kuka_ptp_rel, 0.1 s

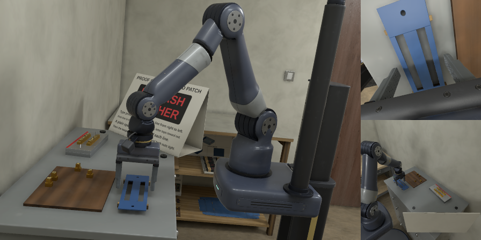R joints -32 37 93 -1 49 -60, 441 230 983, 1 0 -100, 100 4 1, 84. Torso joints 587. Base. Camera 377 1059 1379, -5 -97 -23, -99 2 11

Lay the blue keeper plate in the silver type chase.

PTP_REL {A1 -0.03, A2 0.23, A3 0.15, A4 0.00, A5 -0.38, A6 0.03}
